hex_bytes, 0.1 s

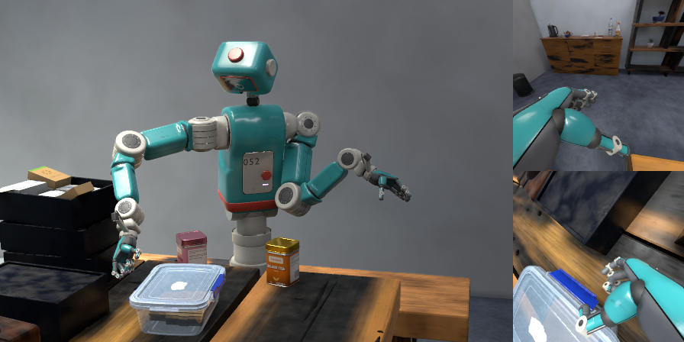R -309 608 1726, 51 31 -80, -65 75 -12, 31, tips 10 3 72, 9 59 73, 4 29 49, -6 26 44, -14 26 39. L 351 509 1960, 19 63 -75, -97 -1 -25, 63, tips 10 8 81, 14 -69 82, 3 -70 83, -8 -70 80, -19 -69 68. Camera 706, 0 22 98, 100 2 0

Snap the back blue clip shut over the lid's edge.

7E97AB80590C7BA8AF830800800800800800800800800800800800800800800800800800800800800800000800800800800800800800800800800800800800800800
